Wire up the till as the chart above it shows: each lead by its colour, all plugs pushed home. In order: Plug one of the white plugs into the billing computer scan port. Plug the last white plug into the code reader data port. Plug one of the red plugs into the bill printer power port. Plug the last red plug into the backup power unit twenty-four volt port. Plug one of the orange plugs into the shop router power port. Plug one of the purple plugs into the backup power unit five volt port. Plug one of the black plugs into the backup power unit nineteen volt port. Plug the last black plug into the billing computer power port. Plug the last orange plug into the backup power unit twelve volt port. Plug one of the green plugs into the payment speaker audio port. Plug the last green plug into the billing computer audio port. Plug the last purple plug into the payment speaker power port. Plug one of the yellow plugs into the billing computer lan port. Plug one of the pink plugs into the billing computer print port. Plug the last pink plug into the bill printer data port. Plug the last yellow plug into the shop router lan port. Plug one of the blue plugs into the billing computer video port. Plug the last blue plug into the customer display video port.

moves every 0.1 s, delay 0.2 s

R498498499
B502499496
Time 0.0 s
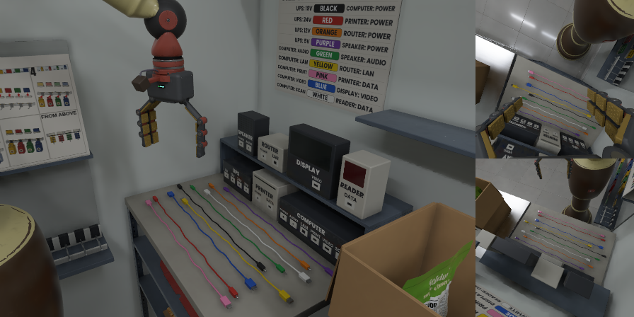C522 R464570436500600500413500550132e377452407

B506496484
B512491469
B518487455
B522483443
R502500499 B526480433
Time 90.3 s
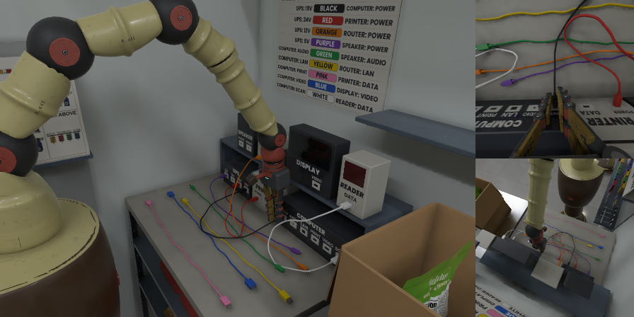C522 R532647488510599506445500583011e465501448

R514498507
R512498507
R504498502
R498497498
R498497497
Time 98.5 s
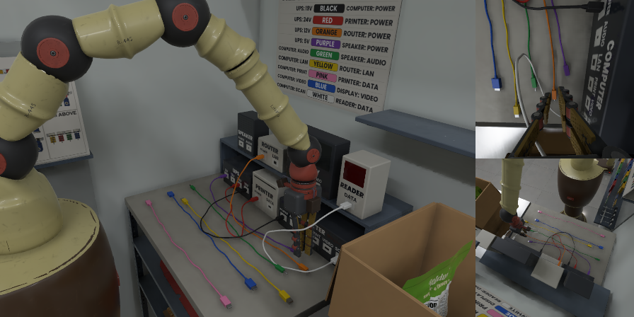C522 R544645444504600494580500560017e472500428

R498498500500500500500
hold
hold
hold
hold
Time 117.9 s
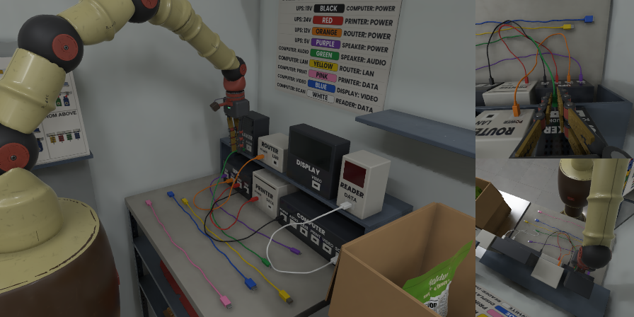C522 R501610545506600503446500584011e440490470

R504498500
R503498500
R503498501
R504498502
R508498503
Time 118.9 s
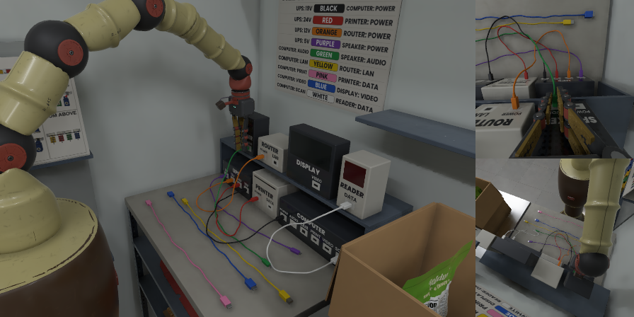C522 R505610548504600502446501584011e443495472

R504498501
R499499498
hold
R500498498
hold
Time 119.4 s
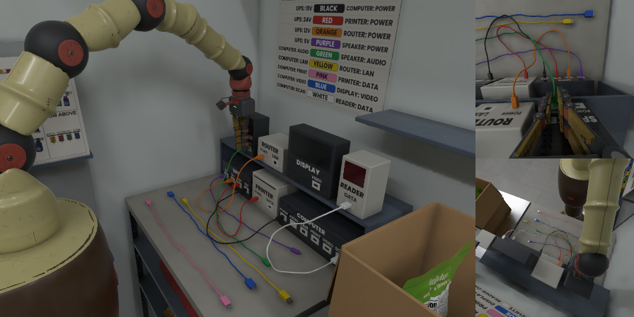C522 R505610548505600503446500584011e443494472

hold
R501498498501501500510
R501498498501501500509
hold
R500498498500500499500
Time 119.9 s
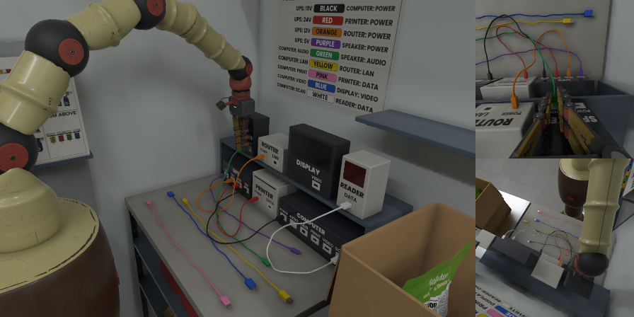C522 R505610548505600503446500584011e443494472

hold
hold
hold
hold
hold
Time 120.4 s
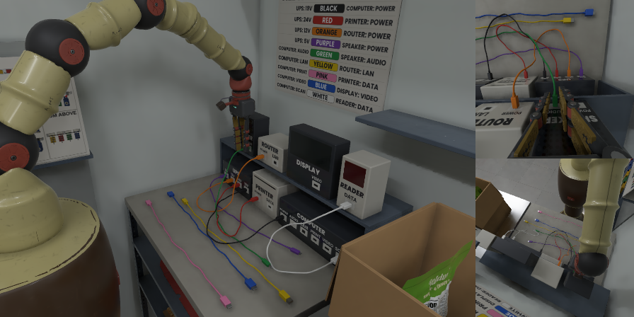C522 R506610548505600503446500584020e442493472

hold
R495489495
R490482488500501500497
R483485475500506500500
R478496460500512500500
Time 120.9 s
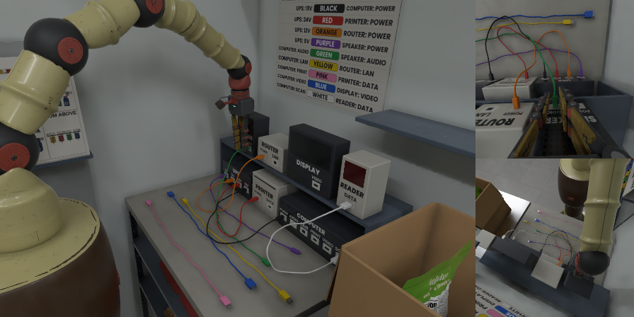C522 R504607546506600503447500585020e440490469

R482505449500520500500
R490510443500526500500
R501514441499528501500
R509515441499529501500
R514517443499529500500
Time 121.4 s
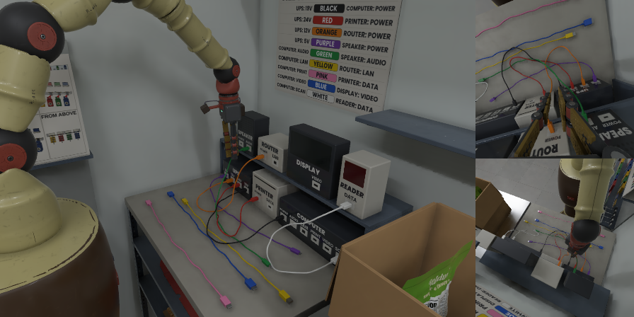C522 R497610520507600502481500598017e436478456

R516519443499529500500
R517520444500529500500
R517521444500529500500
R517520444499529500500
R516520444499529500500
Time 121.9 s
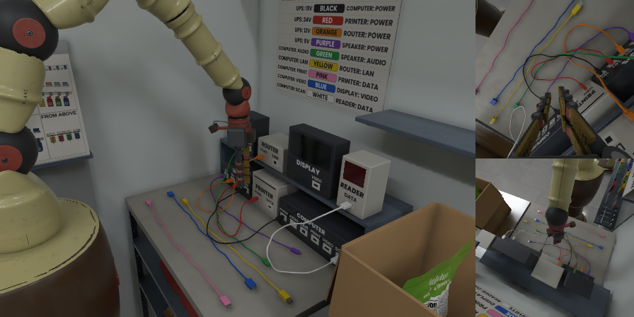C522 R506621491506600498535499594017e442478446

R513521444499529499500
R509522445499528499500
R505523456499524499500
R501525469499519499500
R500525483499512500500
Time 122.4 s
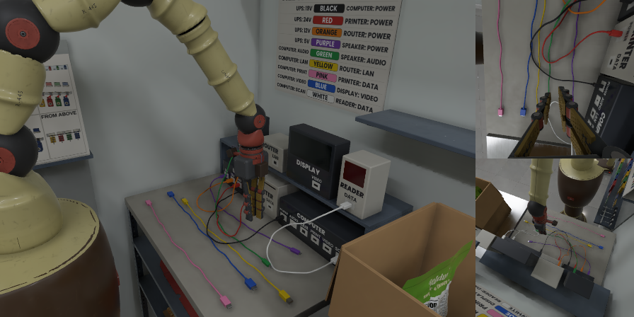C522 R512633463504600495576500565017e451482436

R501522493499506500500
R501515497500503499500
R500507498500501499500
hold
R499499499
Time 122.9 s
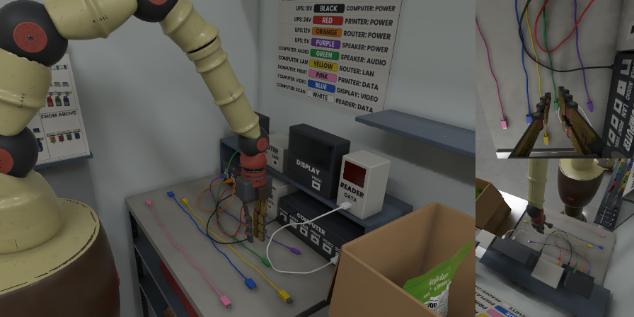C522 R513644459503600494584500555017e456488436

hold
R500499499
R500498499
hold
R499503499
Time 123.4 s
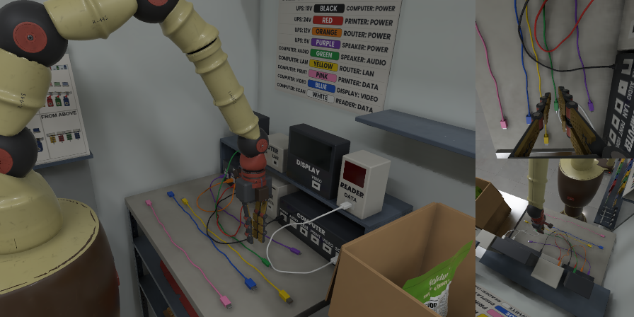C522 R513644459504600494584500555017e456489436

R499511499
R500518499
R500520499
R501517497501499500500
R502510494
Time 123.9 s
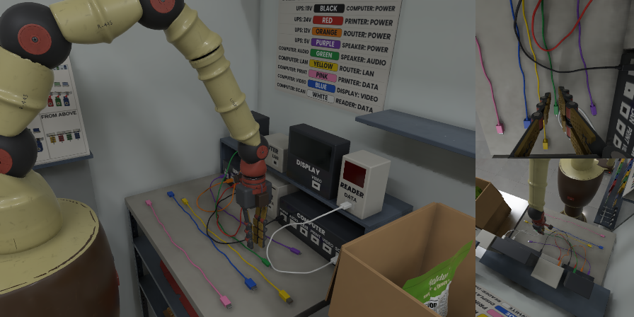C522 R513651459503600494584501555017e460493438

R504504490
R506500488
R507500487
R508500487
R508501487
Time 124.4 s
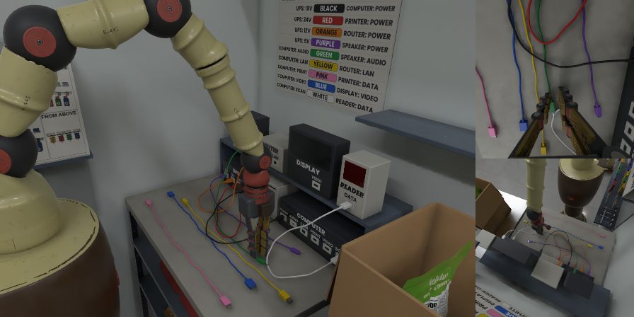C522 R515654455503600495583500556017e462496436

R507502488
R505503492
R503503497
R501501500
hold
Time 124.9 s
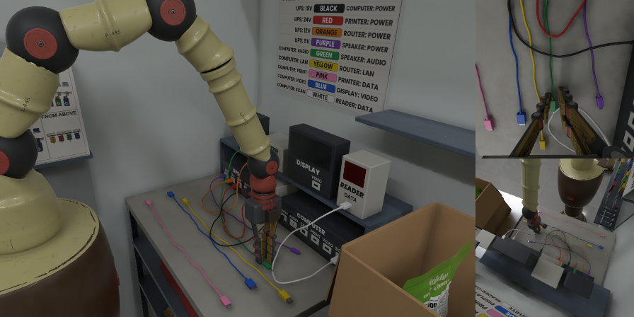C522 R519655450503600495583500556017e465497433

R499500499500501500483
hold
hold
hold
R498499499
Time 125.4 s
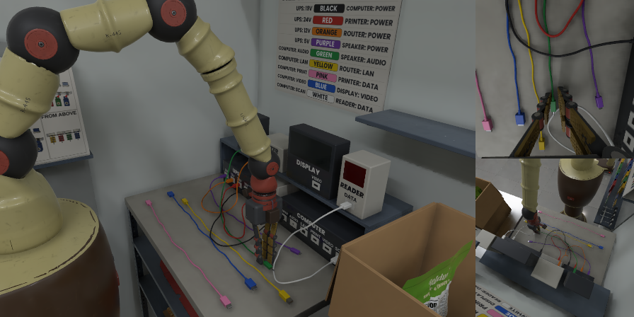C522 R520655450503600495583500555010e465497433

hold
hold
hold
hold
R499496499500499500514
R499494500
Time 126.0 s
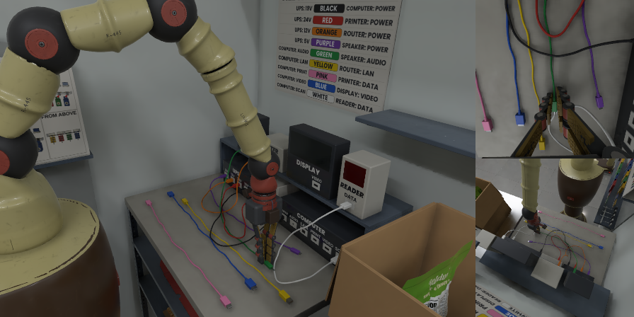C522 R519655450503600495584500555008e465497433

R500494500
hold
R499498499
hold
hold
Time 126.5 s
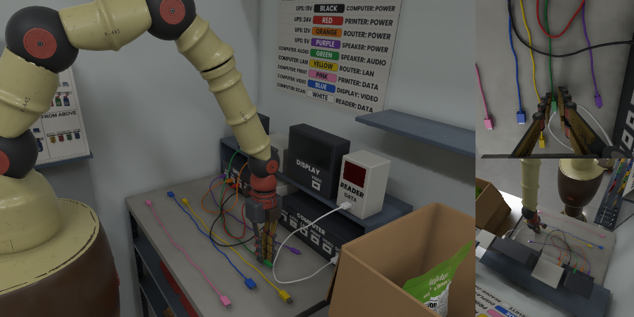C522 R519654450503600495583500556017e464496433

hold
hold
hold
R499499501
hold
hold
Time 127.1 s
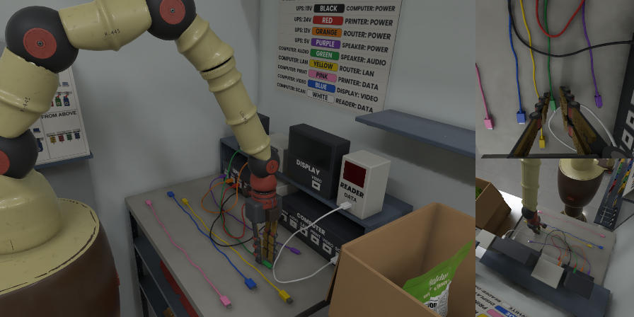C522 R519654450503600495583500556022e464496433

hold
hold
hold
R500498496499498499500
R500498494499496499500
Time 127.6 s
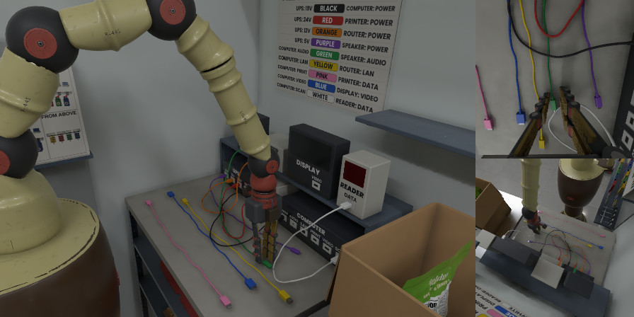C522 R519654450503600495583500556022e464496433

R500500493499494499500
R501501493499494500500
R501502494
R500501497500499500500
hold
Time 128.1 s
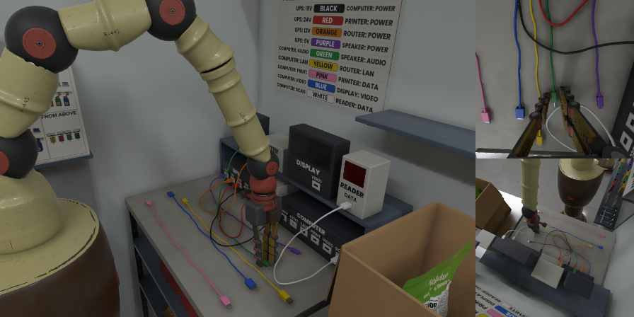C522 R520655447504600494578501562022e465497432

R499500499500500500478
hold
hold
hold
hold
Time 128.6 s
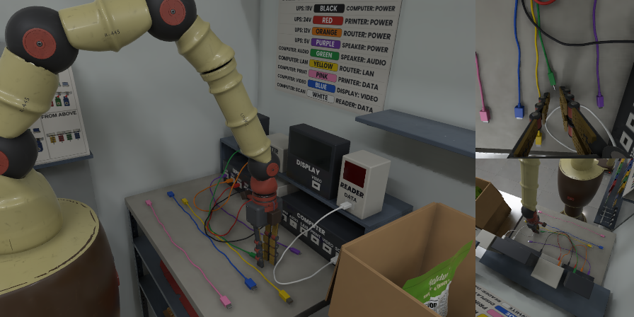C522 R520655447505600494578500562017e465497432

R498499499
hold
hold
hold
hold
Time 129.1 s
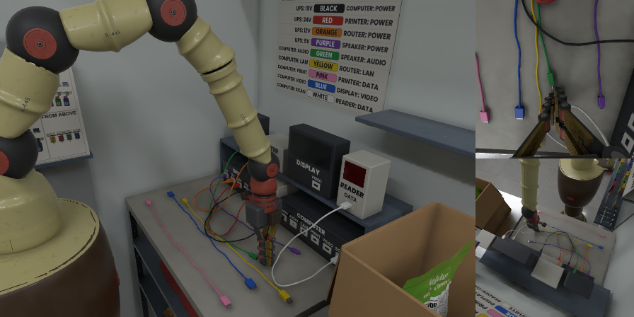C522 R520655447504600494578500562000e465497432

R499493500500500499520
R499487500
R495485503500498500500
R491488507500497500500
R486492512500495500500
R483496515500494500500
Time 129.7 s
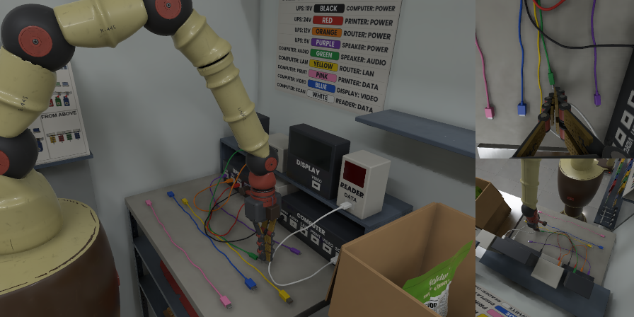C522 R518651449505600494577500564003e462493432

R483497516500494500500
R485498514500495500500
R490498509500496501500
R494498504
hold
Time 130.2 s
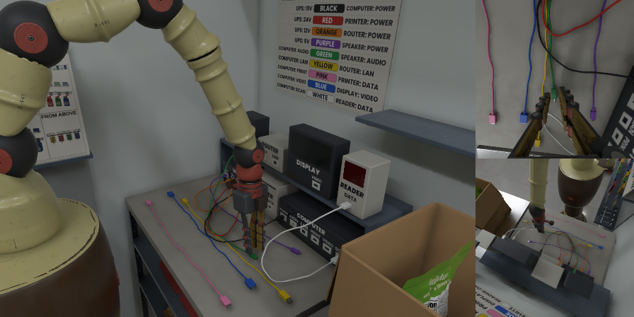C522 R511650456506600494570500571020e458491436

R499498499501500500500
hold
hold
hold
hold
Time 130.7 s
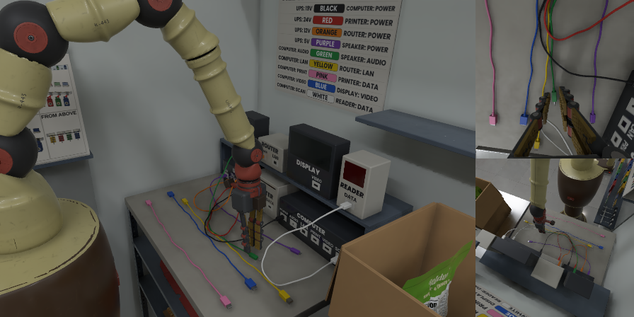C522 R510649456505600495570500572020e458491436

R499503499
R498508499500499500500
R498511499
R498510499
R499508499
R499504499
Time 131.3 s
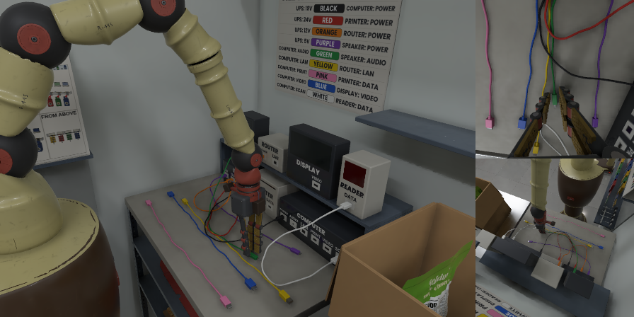C522 R510654456505600495569500572020e459494437

R499501499
hold
hold
R499501499500500500480
hold
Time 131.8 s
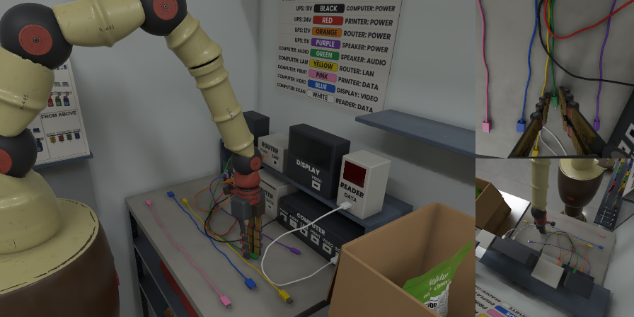C522 R510655456505600495569500572020e460495437

hold
hold
hold
hold
hold
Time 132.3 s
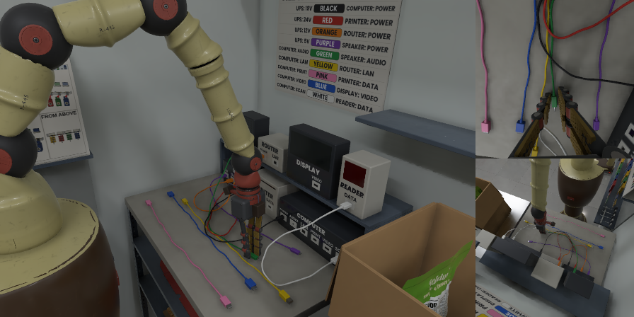C522 R510655457506600496569499572013e460495437

hold
hold
hold
R498490498499498501500
R498479498499495501500
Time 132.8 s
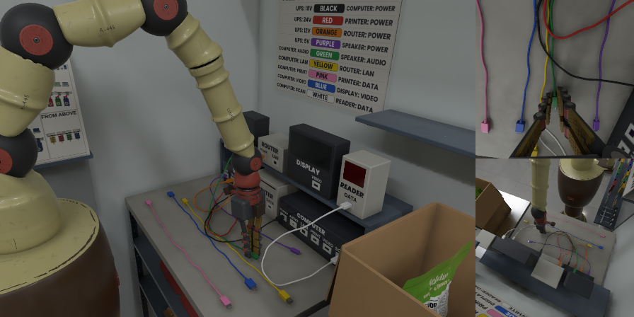C522 R510655457506600495569499572011e460495437

R501470500500488500500
R500468500500480500500
R502468501500475500500
R504471503500473500500
R508480507500471501500
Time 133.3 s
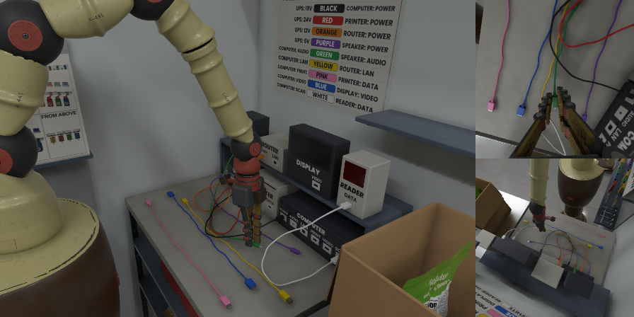C522 R510642457507600496547500588011e454485434

R513489512500471501500
R516500515500471500500
R519507517500472500500
R519511517501472500500
R519511517501471500500
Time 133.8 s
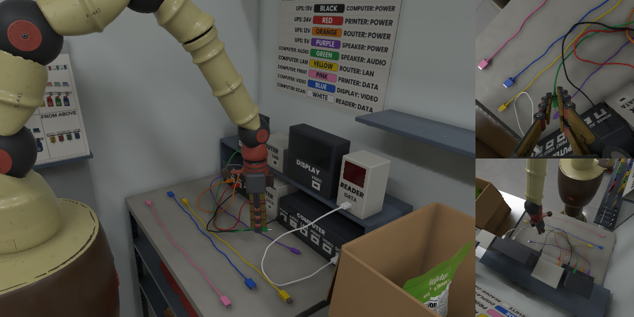C522 R518638464507600499496501600011e456486436

R520511516501471499500
R520511515501473499500
R519510513501480499500
R517508512501487499500
R513504508500493499500
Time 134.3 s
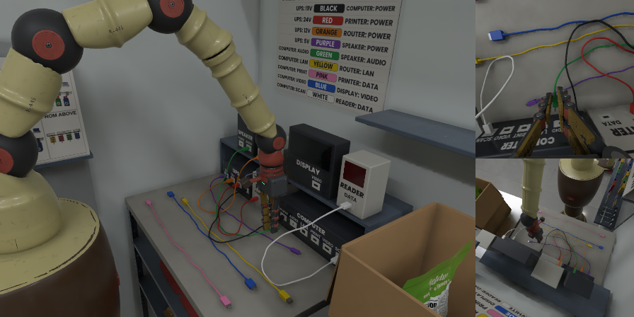C522 R529645472506600503451500587011e464496440

R508501505
R505498503
R504498502
R503498501
Re509504503
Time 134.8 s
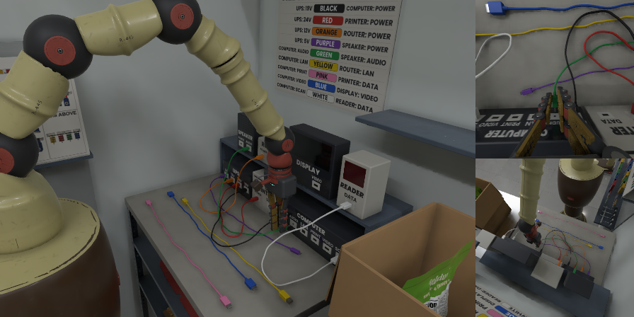C522 R533646476506600503445501584011e466499442

R500499500
hold
hold
hold
hold
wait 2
